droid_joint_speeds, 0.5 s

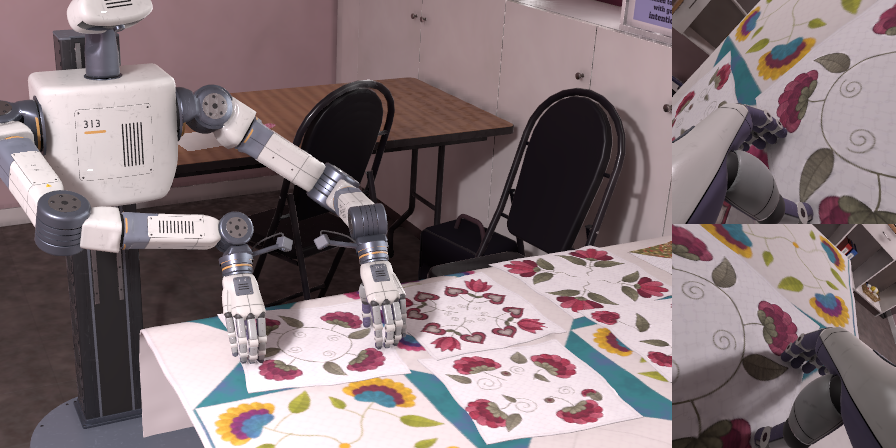R joints 73 -7 -96 76 -143 86 -83, 545 151 17, 2 0 -100, 99 -14 2, 78, tips 15 0 124, 21 93 126, 4 93 125, -12 94 122, -28 95 107. L joints 23 52 -19 94 51 -62 8, 585 394 17, 2 0 -100, -99 14 -2, 78, tips 15 -1 124, 21 -93 126, 4 -94 125, -12 -94 122, -28 -95 107. Torso joints 592. Camera 2161 -426 958, -84 39 -37, 41 91 2

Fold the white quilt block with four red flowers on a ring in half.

[0.00, 0.00, 0.00, 0.00, 0.00, 0.00, 0.00, 0.43, 0.000, 0.026, 0.000, 0.000, -0.023, 0.001, 0.000, -0.025, 0.000, 0.000, -0.025, 0.000, 0.001, -0.024, 0.003, 0.00, 0.00, 0.00, 0.01, 0.00, -0.01, 0.01, 0.44, -0.001, -0.026, 0.000, 0.000, 0.023, -0.001, 0.000, 0.025, 0.001, 0.000, 0.025, 0.000, 0.001, 0.024, 0.003, -0.001]
